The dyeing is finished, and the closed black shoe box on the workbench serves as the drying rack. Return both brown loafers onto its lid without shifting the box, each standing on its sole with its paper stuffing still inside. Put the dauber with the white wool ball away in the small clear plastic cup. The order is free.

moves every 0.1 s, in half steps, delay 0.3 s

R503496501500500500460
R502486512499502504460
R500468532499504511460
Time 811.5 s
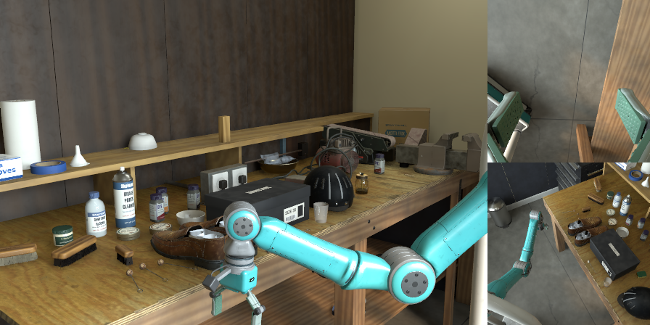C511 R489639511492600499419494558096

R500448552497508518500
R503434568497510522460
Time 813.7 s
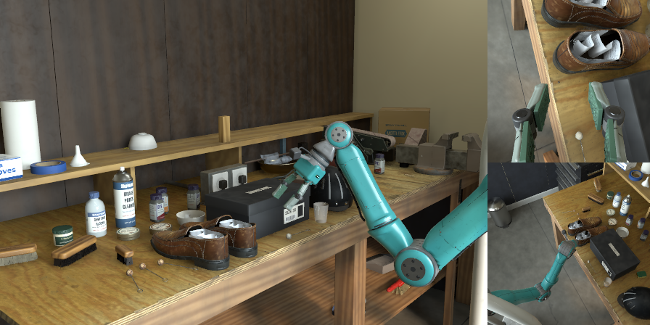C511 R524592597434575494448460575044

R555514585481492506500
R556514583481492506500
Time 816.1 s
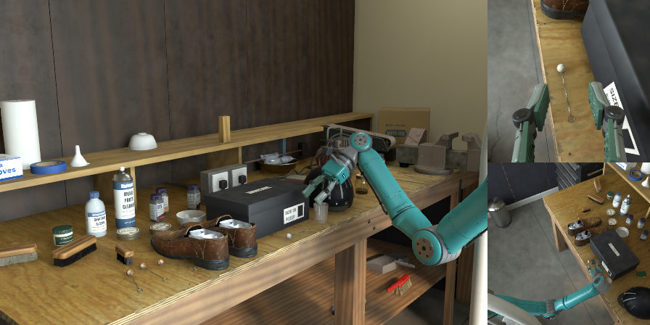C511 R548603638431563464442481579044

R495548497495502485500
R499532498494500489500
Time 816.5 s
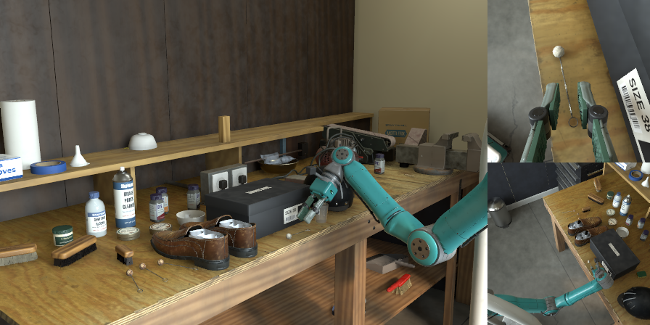C511 R542620639442571461440495580020

hold
hold
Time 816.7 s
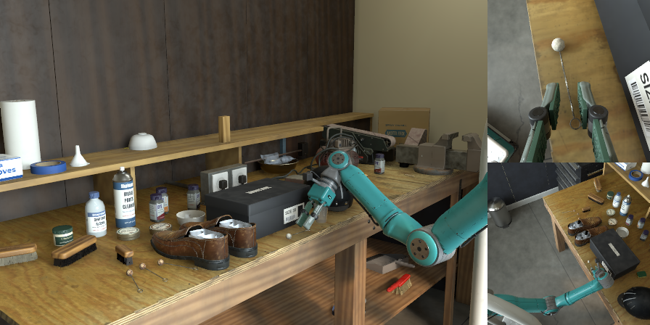C511 R542625639445573459440500580020

hold
hold
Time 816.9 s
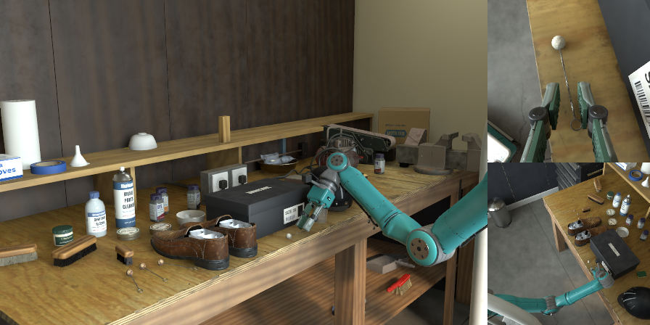C511 R542625639446573459440501580020

R503496501
hold
R504496501
hold
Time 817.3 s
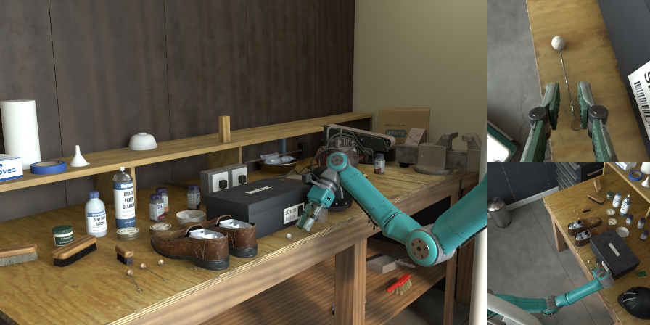C511 R542625639445573459440500580020

hold
hold
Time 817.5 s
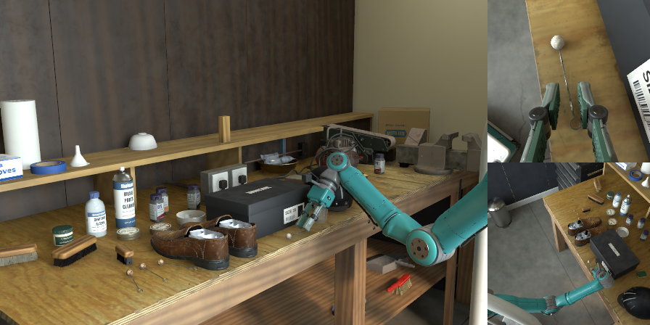C511 R542625639445573459440500580020

R499500498
R499504498
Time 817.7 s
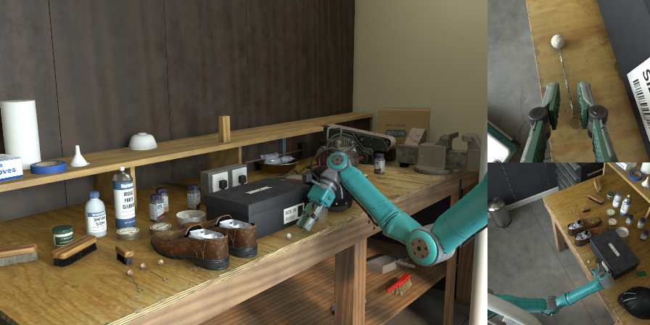C511 R542625639445573459440500580020

R501508496502502499500
R501508497
R501508497500500500500
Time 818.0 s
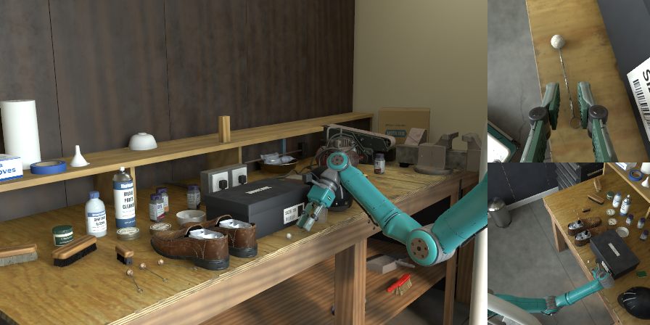C511 R542625639445573459440500580020

R502510499
R502498499
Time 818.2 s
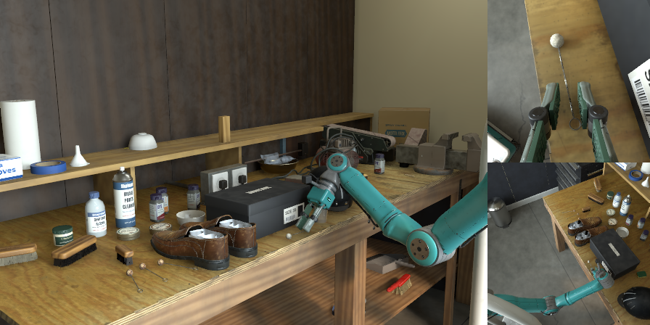C511 R542626639445573460441500580020

hold
hold
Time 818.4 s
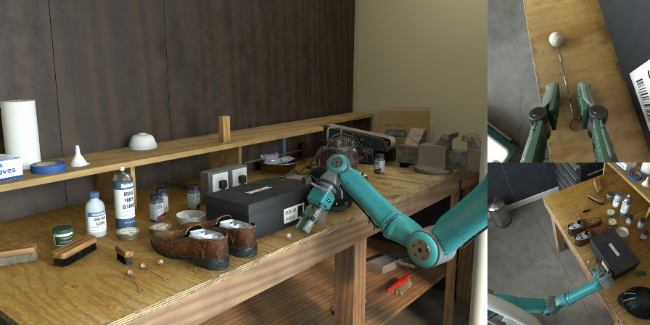C511 R542627639445573460441500580020

hold
hold
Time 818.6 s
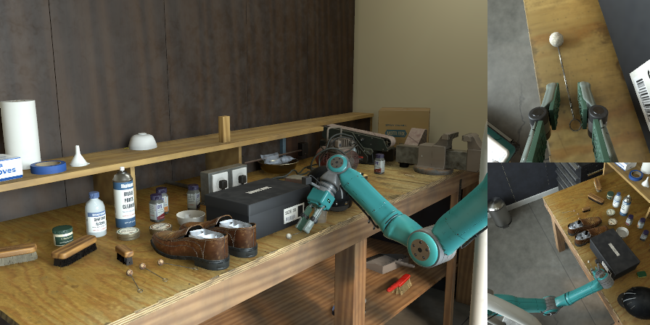C511 R542627639445573459441500580020

hold
R503498497500500500490
R503498497500500500490
R501498497500500500480
hold
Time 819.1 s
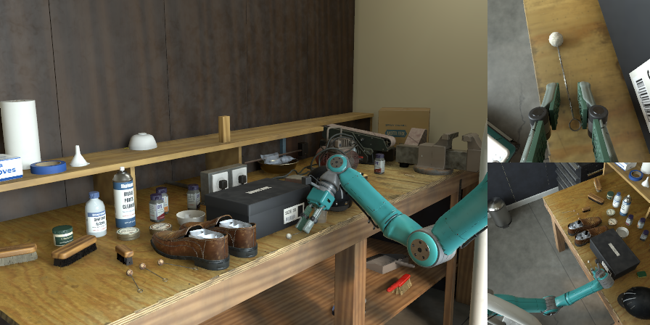C511 R542627639445573460441500580020

hold
R502496499
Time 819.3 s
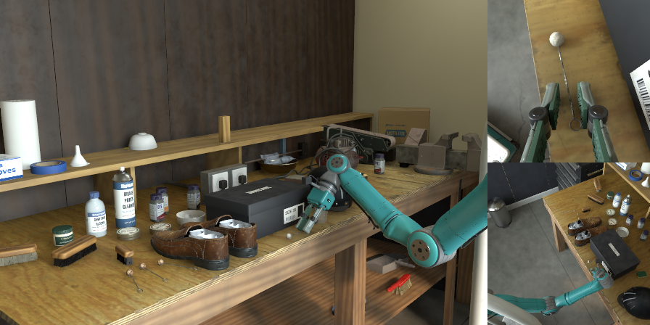C511 R542627639445573460441500580020

hold
hold
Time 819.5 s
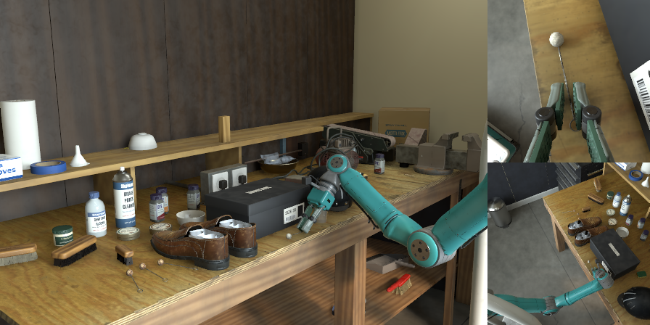C511 R542627639445573460441500580010

hold
hold
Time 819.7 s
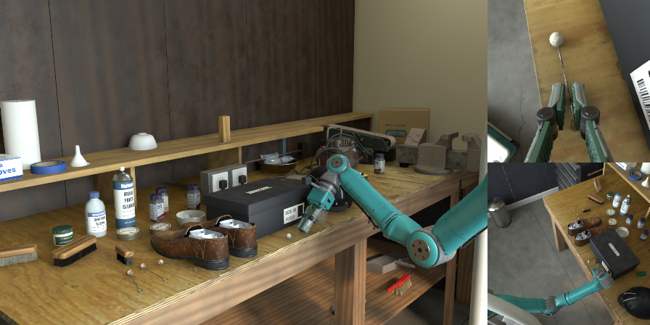C511 R542627639445573460441500580003

hold
hold
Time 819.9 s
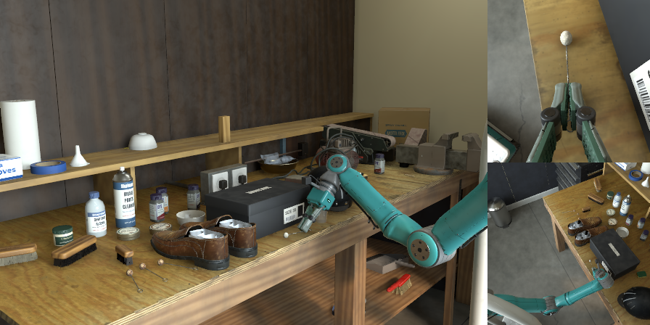C511 R542627639445573460441500580001

R512494498501500502500
R521486500503500503500
R518458498509500510500
R510428499518498517500
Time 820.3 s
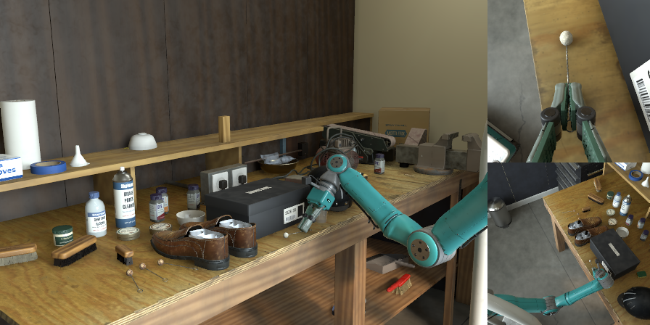C511 R542627639445573460441500580001

R508418506531492519500
R507424517543486516500
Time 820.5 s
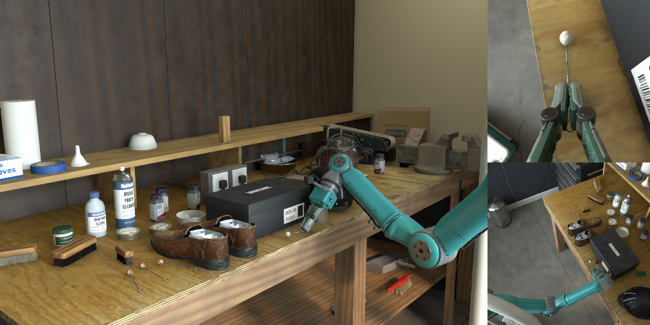C511 R544626639444573460441498581001

R509436529549480509500
R509450535552478504500
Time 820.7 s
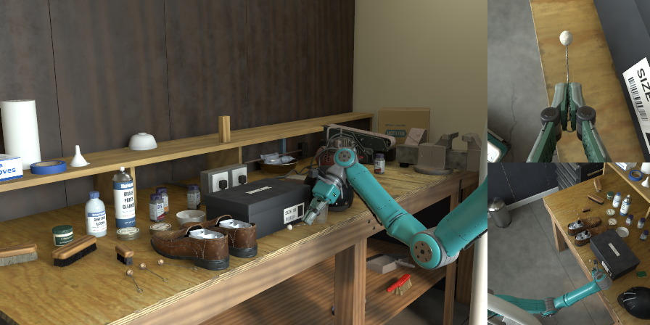C511 R545619639440572465441489580001

R510454537553478502500
R512454536554476499500
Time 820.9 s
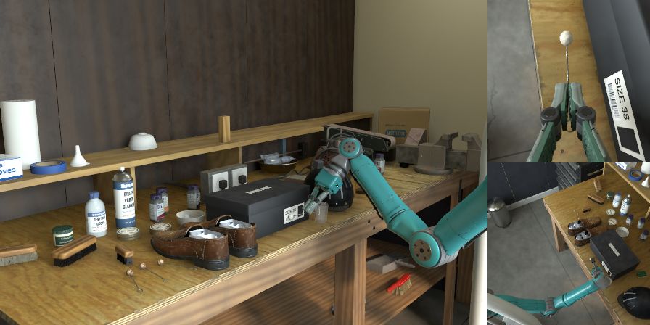C511 R546612640437573471439477576001

R514460536553476496500
R516466537552476492500
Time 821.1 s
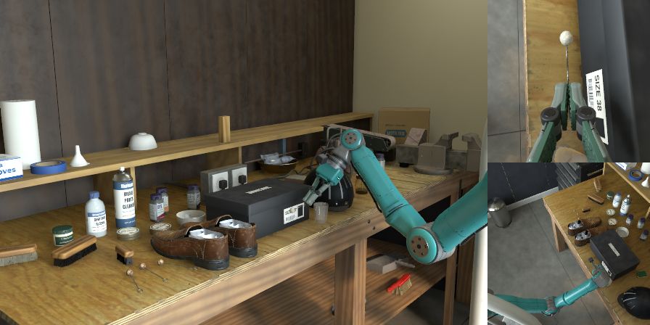C511 R547605645437576483433458561001

R517472534553474487500
R519478534552474485500
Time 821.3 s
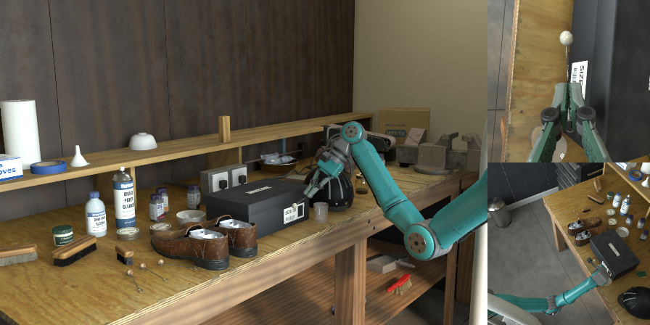C511 R548600649439579493428447545001

R523484533549474482500
R525486532548474478500
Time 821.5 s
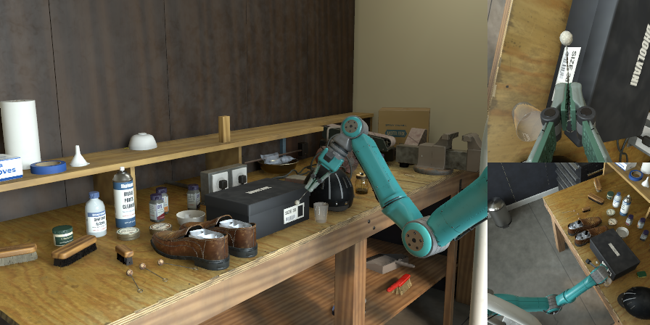C511 R549597653441581504423442527001

R526490529546472475500
R528494527543472471500
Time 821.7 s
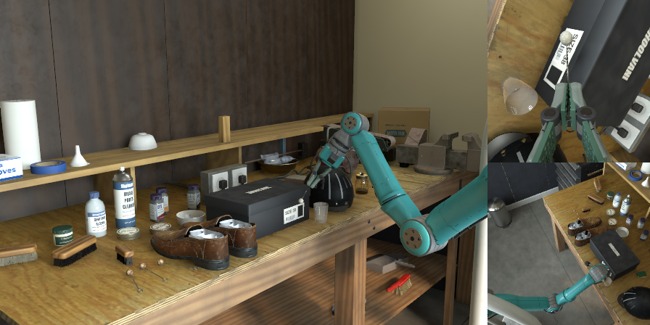C511 R551594657445582514418443507001

R527496525539474471500
R526496523534476470500
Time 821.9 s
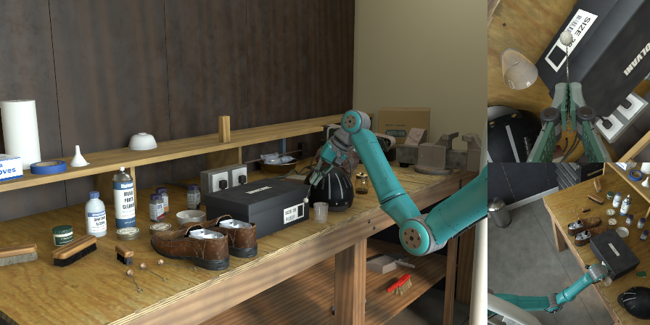C511 R554593661449583523414450489001

R522496516526482475500
R516496510518488484500
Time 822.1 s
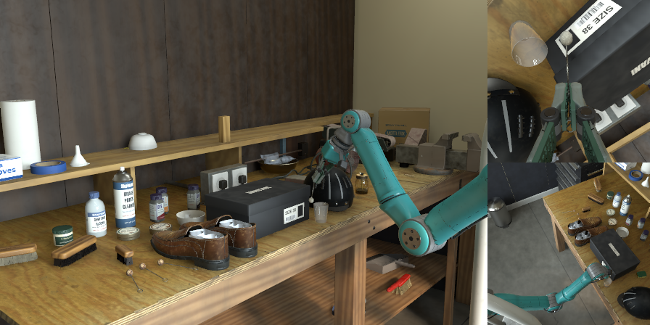C511 R556593664455583532412463472001

R508498504510494493500
R504498499503498497500
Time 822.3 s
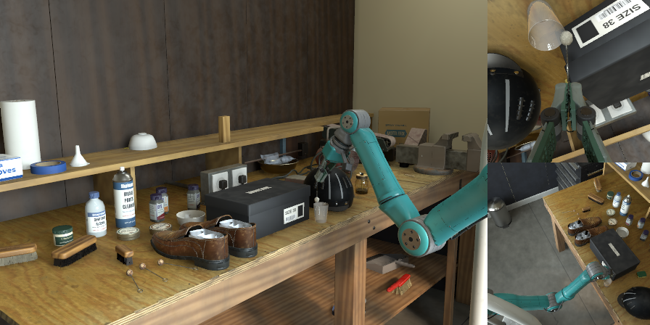C511 R559593667461583539411478459001

hold
R502496499
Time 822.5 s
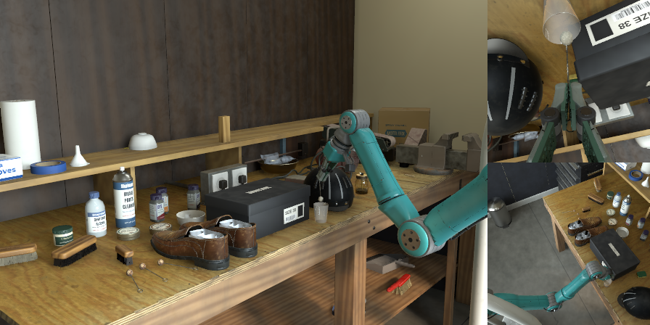C511 R561592668464583543412487454001

R500500500
R497516499
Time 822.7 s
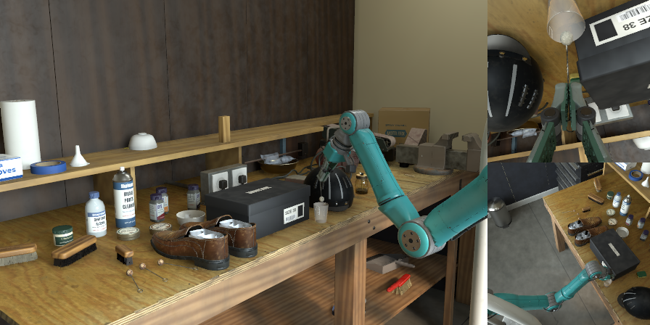C511 R561593668465583544413489453001

R495532497
R498538494
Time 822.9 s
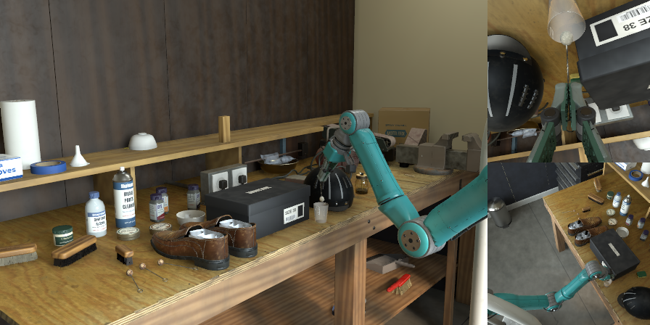C511 R561592669465583544413489453001

R502538493
R502536493499500503500
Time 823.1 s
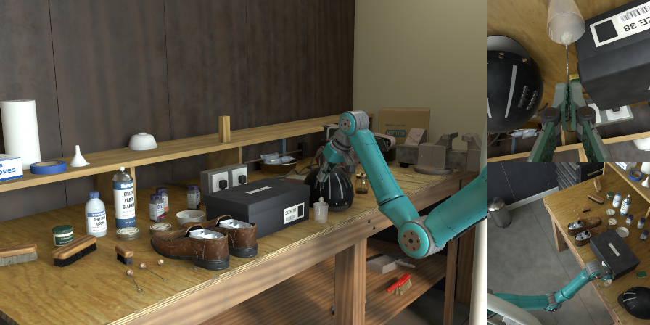C511 R561594669465583544413489453001

R502536493
R504532492500500500500
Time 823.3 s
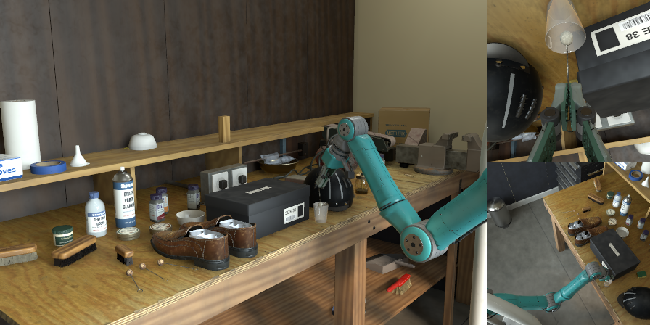C511 R560599668465583544413489453001

R504526492
R503512495
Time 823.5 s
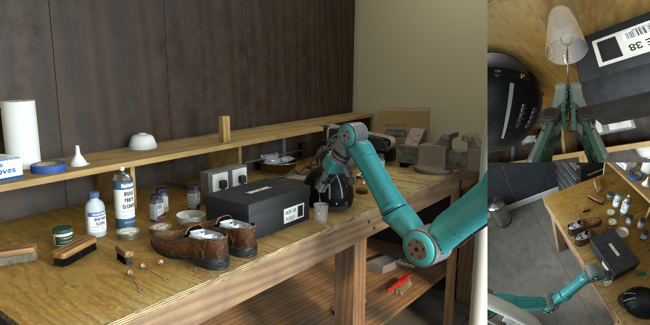C511 R560603668465583544413488453001

R503502497
hold
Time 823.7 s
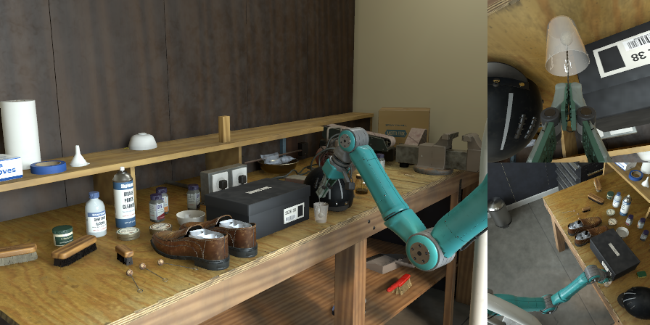C511 R560607667465583543413488453001

hold
R502496499500500500510
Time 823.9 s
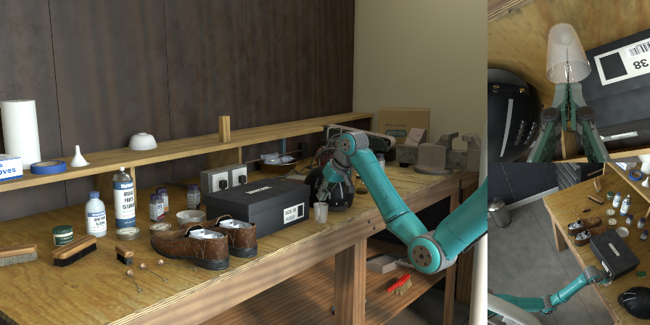C511 R560609667465583544413488453001

R502496499500500500509
hold
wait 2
